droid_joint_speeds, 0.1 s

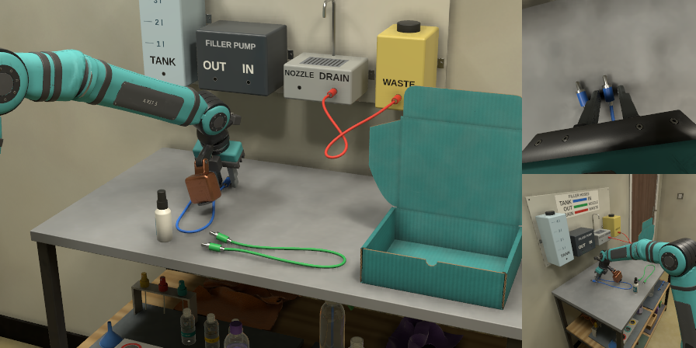R joints 9 15 99 15 43 146, 865 -83 15, 41 12 -91, 28 -96 0, 31. Base. Camera -631 -1334 809, 74 56 -37, 60 -80 -2

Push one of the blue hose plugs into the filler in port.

[0.00, 0.01, 0.00, 0.01, 0.00, -0.01, 1.00, 0.000, 0.000, 0.00]
